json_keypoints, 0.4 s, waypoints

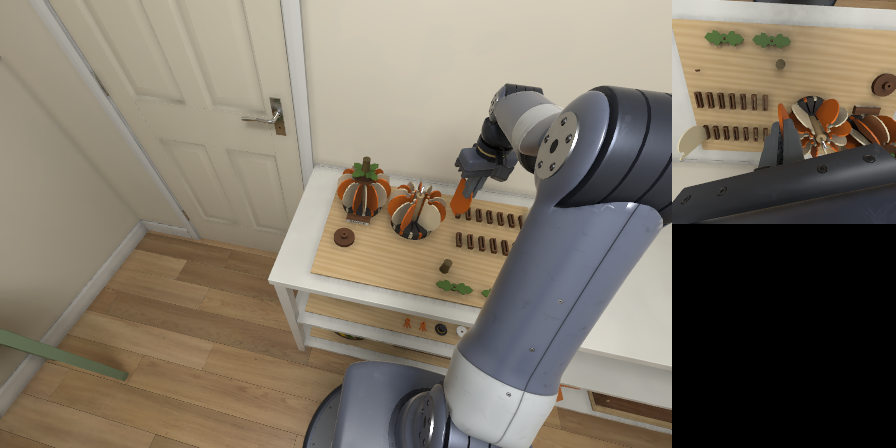R 562 -39 1089, 1 0 -100, -33 94 -1, 3. Base. Camera 14 170 1588, 60 14 -79, 22 -97 0
{"arm": {"points": [560.5, -38.9, 1209.3, 566.0, -50.4, 1089.4, 558.2, -28.3, 1089.2]}, "base": [0.0, 0.0, 0.000]}

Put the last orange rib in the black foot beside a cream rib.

{"arm": {"points": [570.9, 18.6, 1170.5, 576.2, 9.2, 1050.6, 567.8, 27.8, 1050.5]}, "base": [0.0, 0.0, 0.001]}
